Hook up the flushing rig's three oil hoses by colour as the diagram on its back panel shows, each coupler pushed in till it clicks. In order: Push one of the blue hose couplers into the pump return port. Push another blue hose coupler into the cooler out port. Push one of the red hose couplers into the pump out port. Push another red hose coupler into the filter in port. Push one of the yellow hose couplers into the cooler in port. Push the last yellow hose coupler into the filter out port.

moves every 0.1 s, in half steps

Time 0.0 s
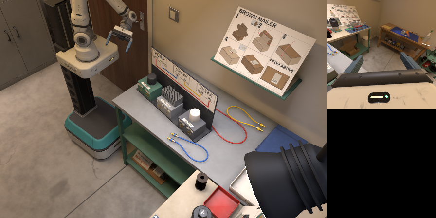C548 R440753591472533410406471519110e392667643

hold
B497500505
B488500518
B478499538
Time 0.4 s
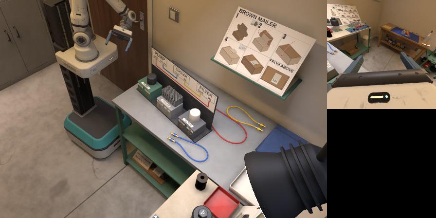C548 R438754594474533409406471517110e390667644

B468499557
R498498504 B461499573
R503500503 B458498586
B459498593
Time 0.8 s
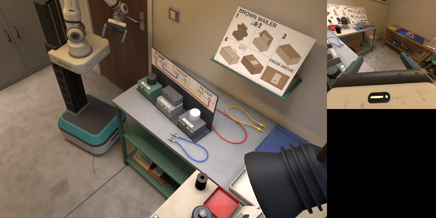C548 R431753614487533407404471504110e377667655

B463498592
B470497583
B480496566
R500500497 B493496545
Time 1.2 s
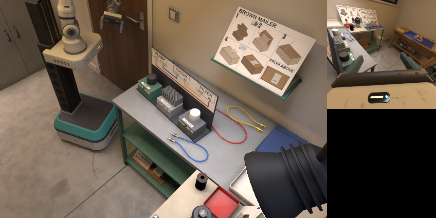C548 R428753635502533406405471488110e367667667

B503493527
R504502492 B514492530
B524493547
B532494569
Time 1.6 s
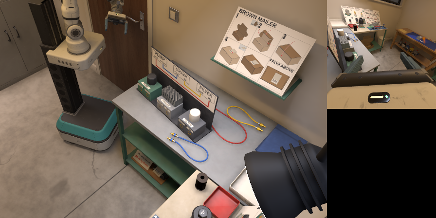C548 R437753634505533406405471485110e372667666

R504502502 B539496588
B543498600
R503500503 B543500607
B538500605
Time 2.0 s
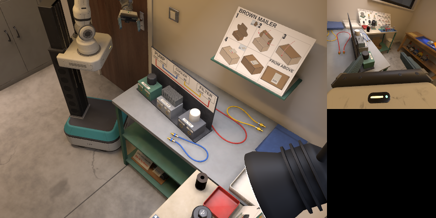C548 R458754643519533407409471471110e389667665

B531502594
B523505571
B512506550
R497500497 B505507525
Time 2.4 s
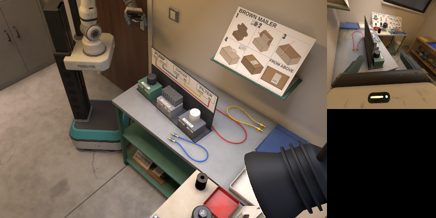C548 R468754653531533411414471459110e398667666

B504509499
R502500499 B507509480
B511509460
R500500497 B514508437
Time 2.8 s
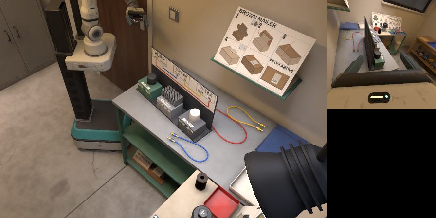C548 R471753651530533410413471461110e401667665

R500500497 B516507417
B518507401
R500500497 B521506388
R500502497500502500500 B523504376
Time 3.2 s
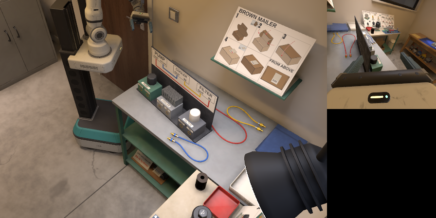C548 R476753635515533407408471475110e409667661

B524504367
B524504362
R498498501 B524502363
B525499366
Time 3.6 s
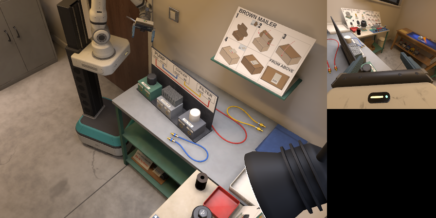C548 R477753613493533406404471497110e418667653

B525499375
B523501386
B518501397
B516497416
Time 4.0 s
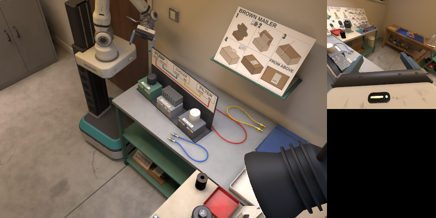C548 R474753592473533409406471518110e425667643

B510497432
R500500503 B505497450
R499498511
R502500499500498500500
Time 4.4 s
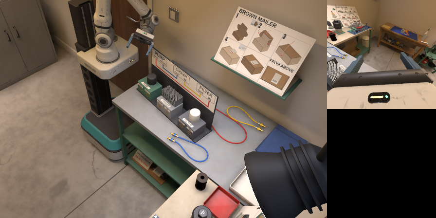C548 R470754584465533412408471526110e427667640

R502500499
hold
hold
hold
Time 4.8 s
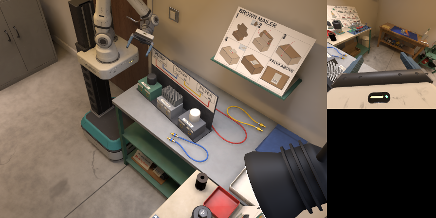C548 R470753584465533412408471526110e427667640

hold
hold
hold
hold
R503504495502504499460 B500500500
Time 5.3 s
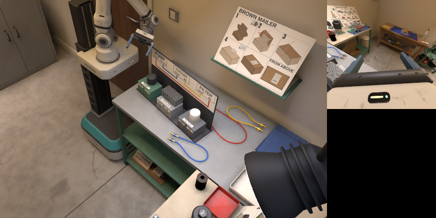C548 R470753584465533412408471526110e427667639

R505512488503508497460
R511522475507514496460
R516530466512522493460
R520540455514530488460
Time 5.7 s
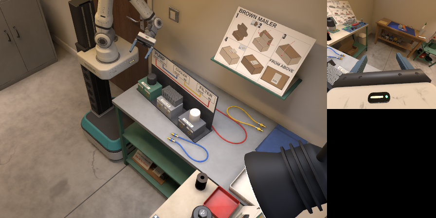C548 R472757580459537417410472533086e434668637

R526548447515534487460
R529552441517536486462
R531554440516538484500
R531554440513540481500
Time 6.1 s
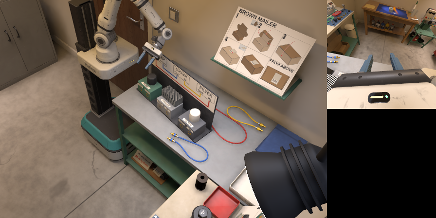C548 R478769567442552438420476555046e449674627

R532554442515540480500
R532552442513538478500
R535552442510538478500
R535554442509538479500
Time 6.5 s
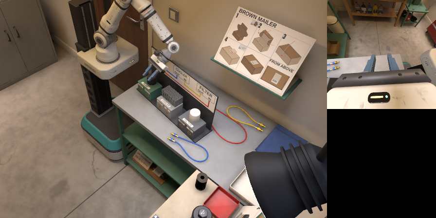C548 R485780554436567462436481575035e461682613

R536554441508538478500
R535554439506538476500
R536552441505538478500
R536552441503540476500
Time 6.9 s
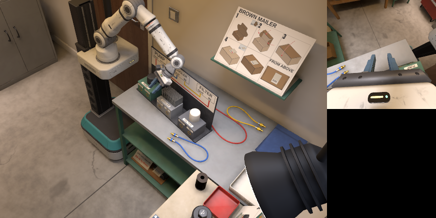C548 R493792542440578484458485589035e468693598

R538552439501540476500
R539552438501538476500
R539554438498538476500
R541554437496540477500
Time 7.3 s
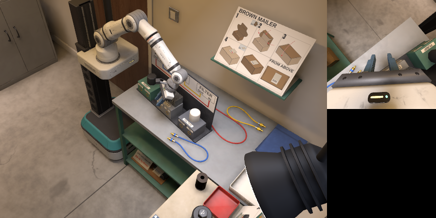C548 R502803528452588501483490598035e472706584

R541552437495540475500
R541552437494538477500
R540552435492538478500
R540552435489540478500
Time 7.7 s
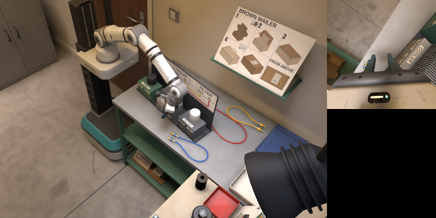C548 R510814514469595509511494599035e473721573

R541552434489540478500
R540550435488538479500
R538548437486536480500
R532540445489532483500
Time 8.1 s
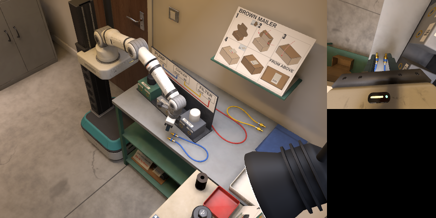C548 R519825500486599508539498592035e473736565

R526532457490524488500
R518522469492516491500
R513512481495512494500
R505506491
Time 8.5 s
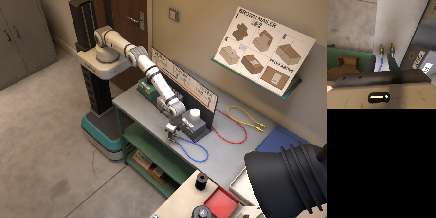C548 R523830493494600504551499586035e473745561

hold
hold
hold
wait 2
R501506502
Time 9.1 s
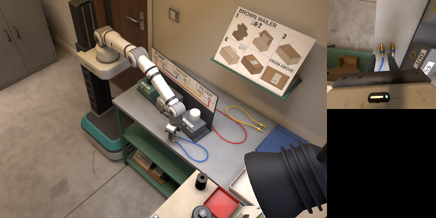C548 R523831493494600504552500586035e473746561

R500514503
R500528503
R500536503
R500538503
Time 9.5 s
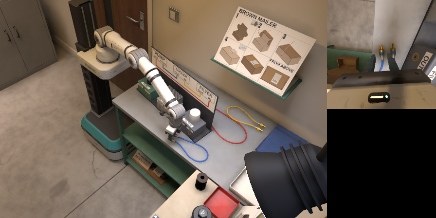C548 R523836493494600504552500586035e473749561

R500534503
R500532503
R501526502
R500518500
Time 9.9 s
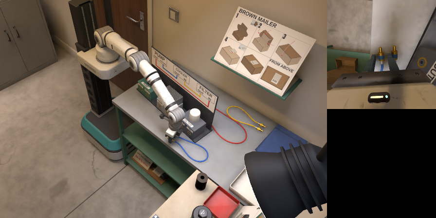C548 R524843494494600504552500586035e474753561

R498512501
hold
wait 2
R500500500500500500466
hold
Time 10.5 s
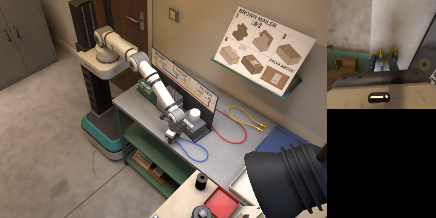C548 R523845494494600504552500586035e474753561

hold
hold
hold
hold
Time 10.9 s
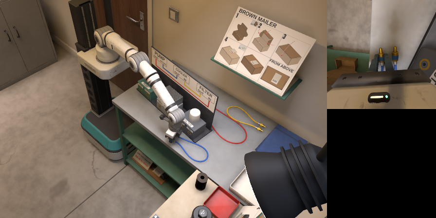C548 R523845494494600504552500586017e474754561

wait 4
R500494500
R498486501
R498472501
R495460504500502500500
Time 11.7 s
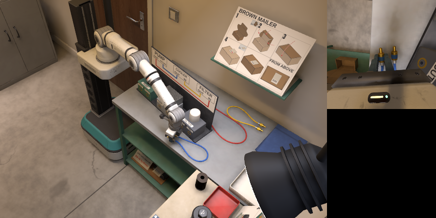C548 R523843494494600504552500586017e474751561

R489452509501508502500
R481450518503516503500
R472454529504524505500
R463460539505530506500
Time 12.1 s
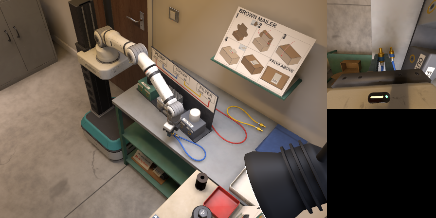C548 R520832497493600506561500579017e472739563

R455466549505538506500
R450470552506542508500
R450474555508544506500
R448476557509546505500
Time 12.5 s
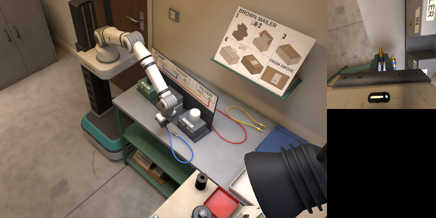C548 R509826508491599513582500558017e467723567

R448476557509546505500
R450476555509544505500
R452482558511544504500
R455490559511544504500
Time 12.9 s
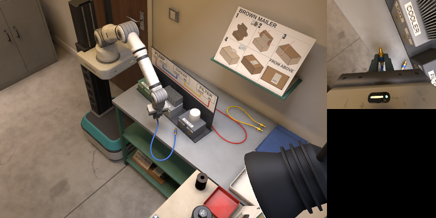C548 R499821520494597522596500527017e460711571

R456500560513546503500
R458508562511546501500
R461514562510544499500
R463518562510544499500
